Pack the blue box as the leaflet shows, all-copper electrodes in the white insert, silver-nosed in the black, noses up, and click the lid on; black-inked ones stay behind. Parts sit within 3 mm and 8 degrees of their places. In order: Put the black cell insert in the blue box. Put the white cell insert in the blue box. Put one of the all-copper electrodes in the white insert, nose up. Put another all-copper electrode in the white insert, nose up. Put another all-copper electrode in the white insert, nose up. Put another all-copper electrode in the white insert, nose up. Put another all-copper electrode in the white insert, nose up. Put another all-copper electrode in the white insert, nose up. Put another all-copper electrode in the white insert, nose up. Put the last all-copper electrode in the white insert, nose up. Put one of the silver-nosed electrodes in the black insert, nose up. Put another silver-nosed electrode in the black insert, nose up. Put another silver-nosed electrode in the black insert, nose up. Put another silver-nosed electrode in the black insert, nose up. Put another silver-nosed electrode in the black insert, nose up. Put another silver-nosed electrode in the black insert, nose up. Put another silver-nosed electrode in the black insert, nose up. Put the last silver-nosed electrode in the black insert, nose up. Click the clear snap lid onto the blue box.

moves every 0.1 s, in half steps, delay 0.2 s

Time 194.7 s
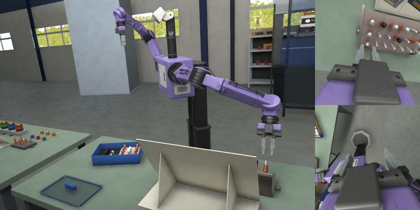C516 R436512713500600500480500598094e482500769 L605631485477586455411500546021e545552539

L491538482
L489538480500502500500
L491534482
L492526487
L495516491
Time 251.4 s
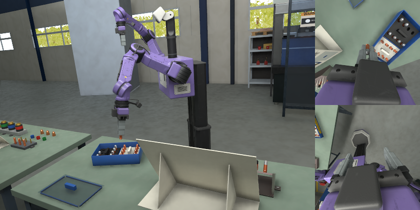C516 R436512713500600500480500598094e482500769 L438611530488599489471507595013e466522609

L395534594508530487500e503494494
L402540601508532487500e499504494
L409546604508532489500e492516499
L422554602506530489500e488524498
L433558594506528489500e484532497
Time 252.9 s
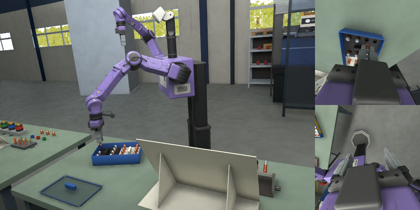C516 R436512713500600500480500598094e482500769 L408633563500600500506500600013e462531608

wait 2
L501514496500500498500
L501530494
L501550494
L501558496
L502558498
L500548500
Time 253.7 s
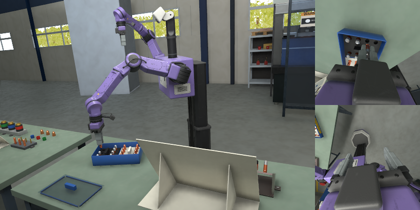C516 R436512713500600500480500598094e482500769 L409639562501600500506500600013e460536605

L500538500
L502532500
L500520500
hold
hold
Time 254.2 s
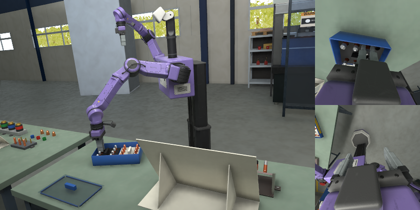C516 R436512713500600500480500598094e482500769 L409647562501600500506500600013e459541604

hold
hold
L502500500500500500514
L500500500500500500505
hold
L500500500
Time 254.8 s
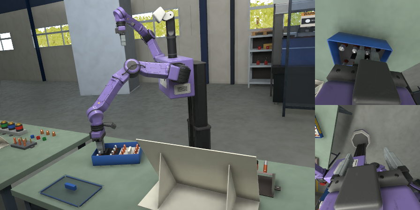C516 R436512713500600500480500598094e482500769 L409648562501600500506500600018e459541604

L500492500
L500476500e503486509
L505452497e506470513
L514424490
L539414476500496502500
L570422459499492504500
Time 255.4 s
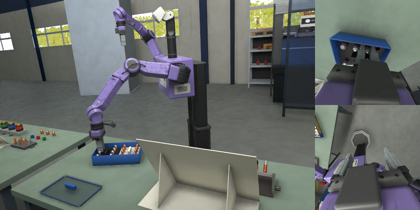C516 R436512713500600500480500598094e482500769 L409642561501600500506500600018e460537605

L599442442497488506500
L615460430497484506500e535430486
L622470425497484506500e534440477
L624476424497482506500
L626478426497484506500
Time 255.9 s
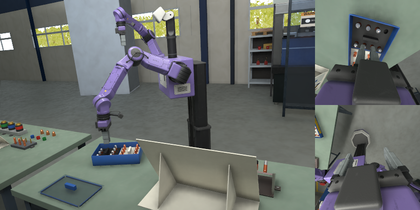C516 R436512713500600500480500598094e482500769 L425630552497600498499502600018e467521604

L626478426495484505500
L628478426495484507500
L628480428495482507500e547458449
L628480428495482507500
L628480428495482505500
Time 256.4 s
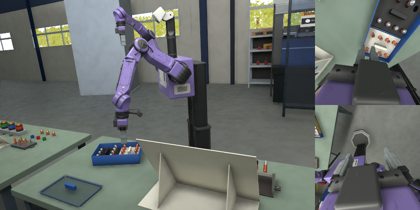C516 R436512713500600500480500598094e482500769 L451625536492600495487504599018e476510594

L626480428495482505500
L627482430497482508500e563474440
L627482430497480508500
L629482431495480507500
L629482431495480507500
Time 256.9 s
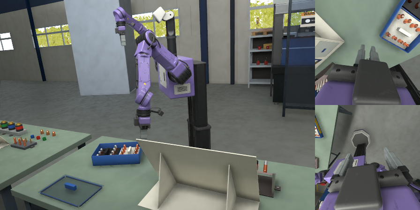C516 R436512713500600500480500598094e482500769 L477621522488599491475506597018e489504581

L629484432495480507500
L631484433495480507500e574494446
L631486433495480507500e571500449
L633486435494478509500e571504451
L632488437494478509500e563512454
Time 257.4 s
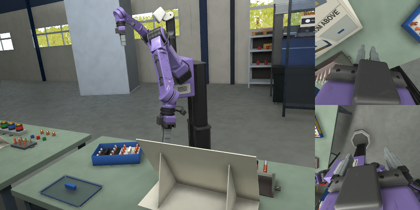C516 R436512713500600500480500598094e482500769 L506618506484597485459507591018e504502570

L634488437494478509500e550520454
L634488437492478509500e537530451
L634490439492476509500e533538451
L636492442492476509500e535544449
L637494444492474509504e536554445
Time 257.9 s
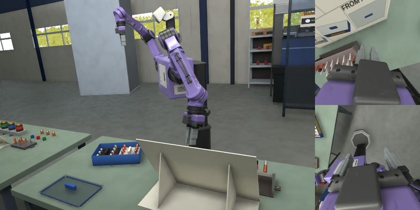C516 R436512713500600500480500598094e482500769 L534615493479595478445507583018e515506560

L639494446492474511500e540558444
L640496449492472511497e546566445
L640498453492472513500e554572446
L641502457492470513500e555582448
L642506461492468513500e563586454
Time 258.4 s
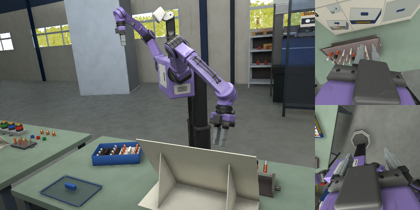C516 R436512713500600500480500598094e482500769 L559614483477593471431506573019e524519548

L640512465492466513500e568594459
L633518470492466513500e567604465
L612526470492470513505e565602474
L586534472492476509500e556590483
L555538475493484507496e544572491
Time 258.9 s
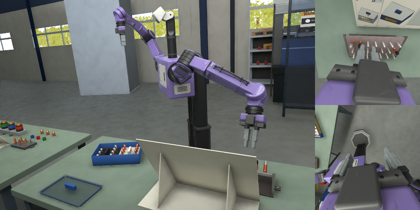C516 R436512713500600500480500598094e482500769 L588616476476589461417502555020e537538540

L528534480495490503500e523550496
L511524486
L502514490
hold
hold
